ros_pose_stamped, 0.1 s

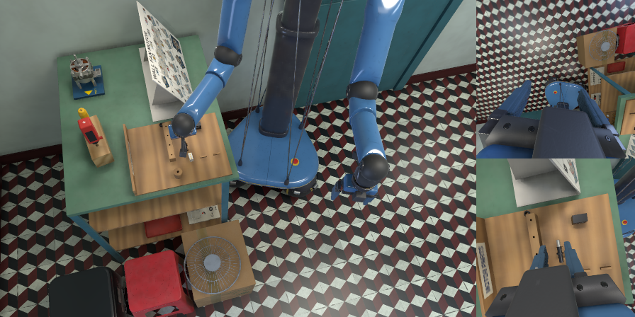R 378 -385 92, -37 -18 -91, -40 92 -2, 35. L 595 230 219, 0 0 -100, 0 -100 0, 94. Base. Camera 1103 -108 1356, -46 -3 -89, -15 99 4
right_pose: {position: {x: 0.3775, y: -0.3845, z: 0.0921}, orientation: {x: 0.198, y: -0.957, z: 0.051, w: 0.205}}
right_gripper: {position: 0.0345}
left_pose: {position: {x: 0.5950, y: 0.2301, z: 0.2188}, orientation: {x: -1.000, y: 0.000, z: 0.000, w: 0.001}}
left_gripper: {position: 0.0940}
base: {forward: 0.0000, left: 0.0000, turn_left: 0.000}

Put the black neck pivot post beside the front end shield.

right_pose: {position: {x: 0.3981, y: -0.3718, z: 0.0906}, orientation: {x: 0.199, y: -0.956, z: 0.044, w: 0.210}}
left_pose: {position: {x: 0.5943, y: 0.2312, z: 0.2189}, orientation: {x: -1.000, y: 0.000, z: 0.000, w: 0.000}}
base: {forward: 0.0001, left: 0.0000, turn_left: 0.000}
